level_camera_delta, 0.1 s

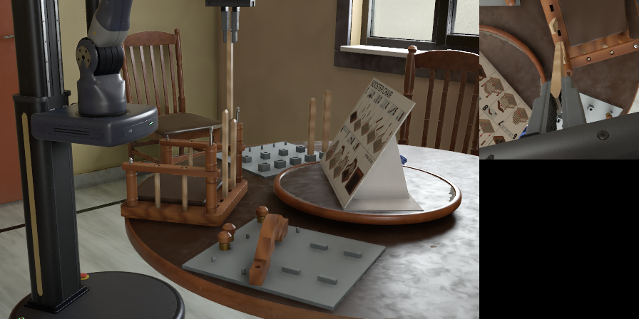R -22 114 1501, 0 100 0, -97 0 25, 9. Base. Camera 535, 0 27 96, 100 -1 0

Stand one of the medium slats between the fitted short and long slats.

R499552497500500500491 B500500500
